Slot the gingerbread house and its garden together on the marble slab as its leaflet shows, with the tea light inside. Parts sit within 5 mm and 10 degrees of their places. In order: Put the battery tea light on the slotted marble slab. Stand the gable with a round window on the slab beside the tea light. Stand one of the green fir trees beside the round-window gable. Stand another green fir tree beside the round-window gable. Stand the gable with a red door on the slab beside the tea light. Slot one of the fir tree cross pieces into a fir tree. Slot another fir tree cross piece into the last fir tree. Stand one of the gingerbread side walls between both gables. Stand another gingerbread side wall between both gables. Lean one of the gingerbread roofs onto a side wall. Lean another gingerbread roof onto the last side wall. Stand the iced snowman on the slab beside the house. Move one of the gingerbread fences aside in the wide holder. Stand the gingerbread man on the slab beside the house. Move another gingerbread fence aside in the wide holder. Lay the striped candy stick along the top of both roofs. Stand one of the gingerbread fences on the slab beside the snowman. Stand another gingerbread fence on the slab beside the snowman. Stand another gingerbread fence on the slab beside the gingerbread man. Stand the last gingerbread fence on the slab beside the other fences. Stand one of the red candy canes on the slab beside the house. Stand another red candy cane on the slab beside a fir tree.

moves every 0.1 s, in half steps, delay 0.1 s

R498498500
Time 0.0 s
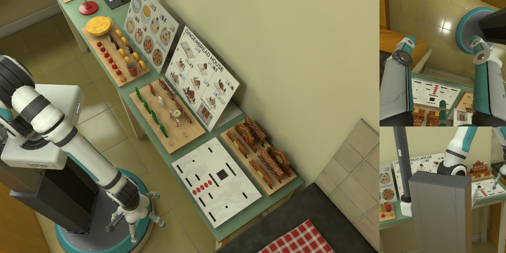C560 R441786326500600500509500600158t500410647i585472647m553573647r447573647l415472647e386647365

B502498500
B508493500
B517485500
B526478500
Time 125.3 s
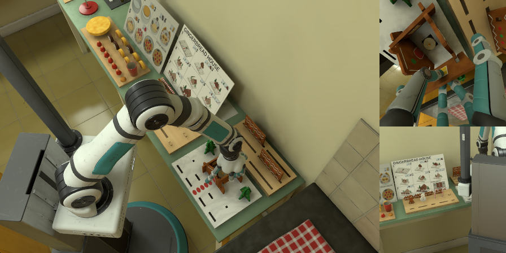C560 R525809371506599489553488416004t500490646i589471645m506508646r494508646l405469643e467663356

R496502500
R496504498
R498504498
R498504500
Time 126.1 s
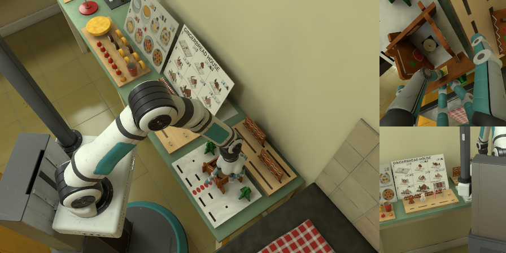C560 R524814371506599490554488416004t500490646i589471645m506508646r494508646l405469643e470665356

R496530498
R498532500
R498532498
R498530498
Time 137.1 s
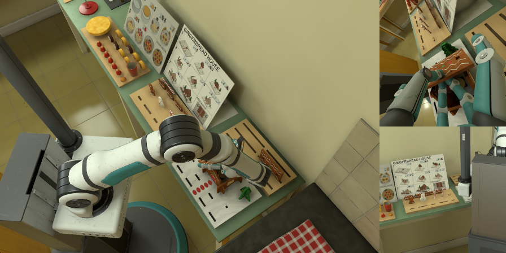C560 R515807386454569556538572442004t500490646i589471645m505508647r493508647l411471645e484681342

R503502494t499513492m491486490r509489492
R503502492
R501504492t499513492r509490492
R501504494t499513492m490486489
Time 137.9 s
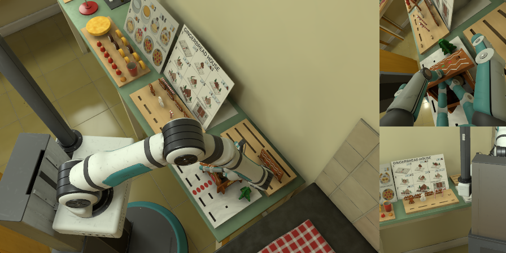C560 R516809384454569556538572442004t500490647i589471645m505507647r493508647l411471645e486683341

R498498498t499513492
Rt499513492m491486490
Rt499513492
Rt499513492
Rt499514492
Rt499514492
Rt499510494m493489492r507493494
Rt500504498m498496498r502497498
Rt500499500m500501500r500501500
hold
Rt500499499m500500499r500500499
Rm500500499r500500499
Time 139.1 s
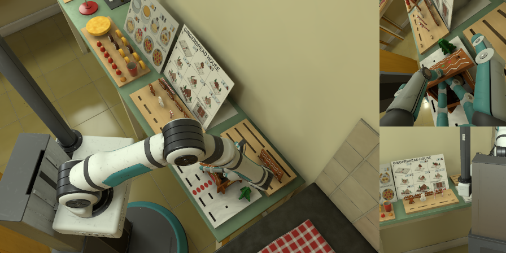C560 R516809384454569556538572442008t500488647i589471645m507509648r492509647l411471645e486683341

Rt500497499i502499499m502502499r498502499l498500499
Rt500496500m502503500r498503500
Rt500497500i505498497m502503500l495498497
Rt500499500i507498497l493497497
Rt500501500i511497494r500501500l487495492
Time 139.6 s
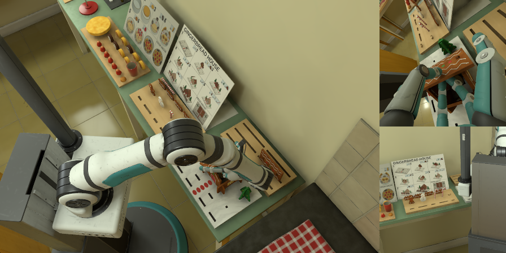C560 R516809384454569556538572442014t500484646i591470643m508512647r490512647l409471644e486683341

Ri511496493l486496491
Ri512496491l487496491
Ri510497492l490497493
Ri507498494
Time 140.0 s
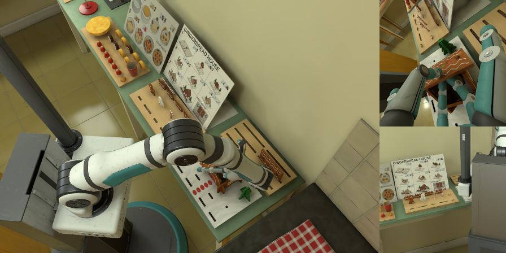C560 R516809384454569556538572442015t500485646i604466636m509512647r490512647l393465634e486683341

Rt500498501i504498496m501501500r500501500l498499498
R501494494t500498501i503499498l498499498
R504486486t500499500
R511476479l498500498
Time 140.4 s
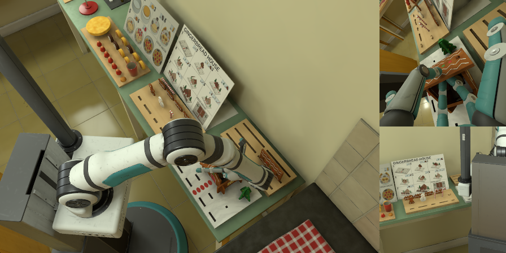C560 R517809384454569556538572442016t500484647i612463630m510513647r491513647l389464631e486683341

R513468473
R511466479l499500499
R505470489500496496500
R504478497501486492500l497499497
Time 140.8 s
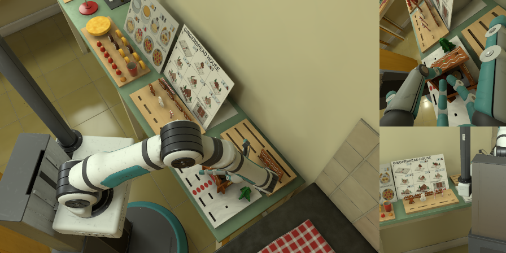C560 R519803379454569556538572442017t500484647i613463629m510513647r490513647l389464631e484679338

R508486503504476486500
R511494507506466481500
R513498508507458477500
R515498508507452475500
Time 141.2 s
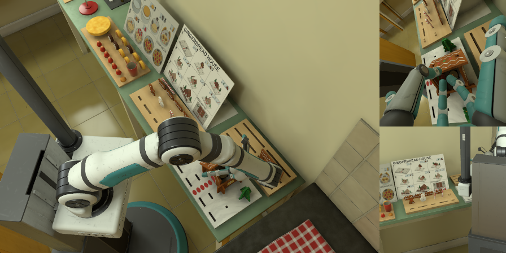C560 R521801380452572550554569452017t500484647i613464629m510513647r490513647l388464630e484679340

R515498508509450473500
R515498508511448475500
R515500510509448477500
R515500510509448477500
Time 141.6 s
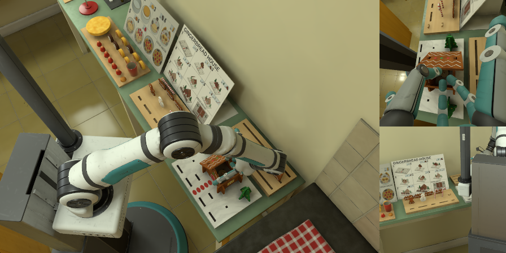C560 R525801382450578537579559481017t500484647i613464629m510513647r490513647l388464630e484680345

R515498510511446479500
R515498508510446481500
R515498510510446481500
R515498510510446481500
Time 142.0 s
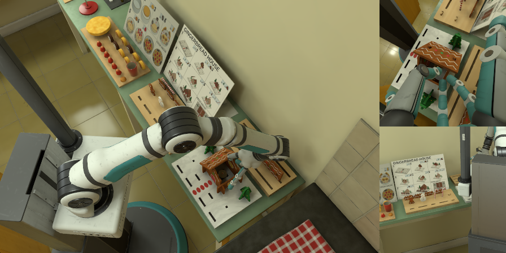C560 R529801384451584523587546519017t500484647i613464629m510513647r490513647l388464630e484682350

R515500510508446483500
R515500508508444485500
R513500508510444487500
R513498508510444487500
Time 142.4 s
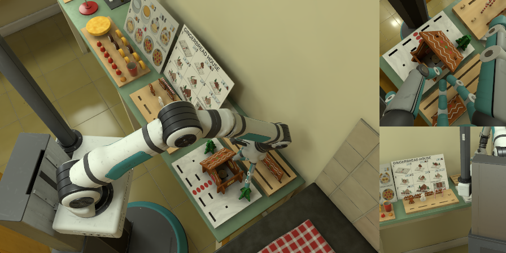C560 R533802386455589510576533556017t500484647i613464629m510513647r490513647l388464630e483684355

R515498510508444487500
R515498510507442489500
R515500510507442491500
R513500508505442493500
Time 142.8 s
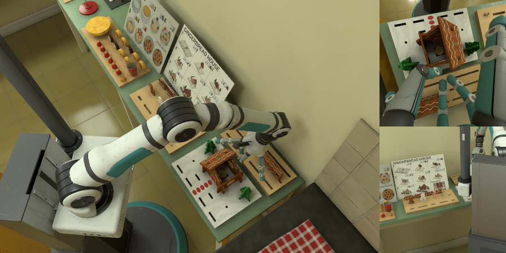C560 R537802387461592498548523585017t500484647i613464629m510513647r490513647l388464630e483685359

R513500508505442493500
R513498510505442493500
R513498508505442495500
R515498508504442497500
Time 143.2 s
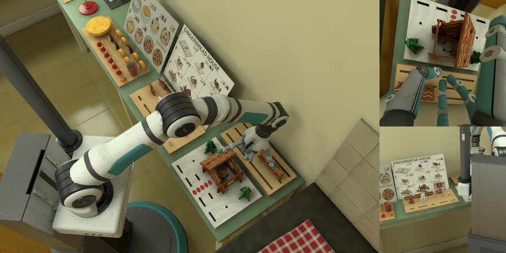C560 R540802389469594486509517598017t500484647i613464629m510513647r490513647l388464630e481686364

R515500508502442496500
R513500510502440496500
R513500510500440498500
R513498508498442500500
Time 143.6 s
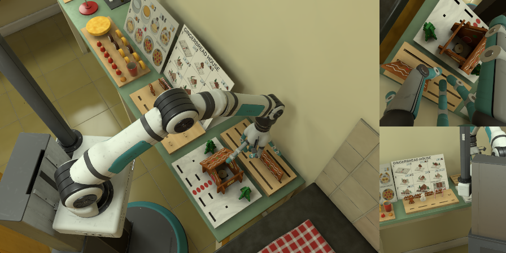C560 R544803391479595477466515593017t500484647i613464629m510513647r490513647l388464630e480687367

R513498508498442500500
R513500508498440500500
R513500506498440500500
R513500508496440501500
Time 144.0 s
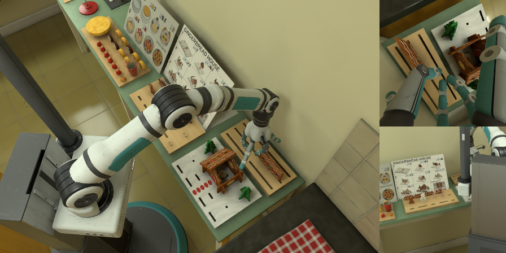C560 R548803393491595469430516569017t500484647i613464629m510513647r490513647l388464630e479687371

R513498508494442501500
R515498508494442503500
R513498508492442503500
R513500508490442503500
